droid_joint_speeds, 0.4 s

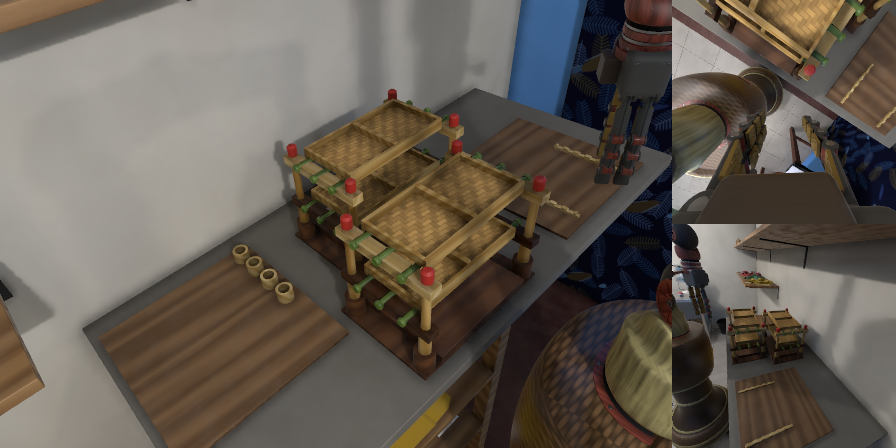R joints 39 -34 27 123 0 64 -75, 249 -177 343, 0 0 -100, 57 -82 0, 60. Torso joints 242. Base. Camera 25 516 811, 60 -44 -67, -66 -74 -10

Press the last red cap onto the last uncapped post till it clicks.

done
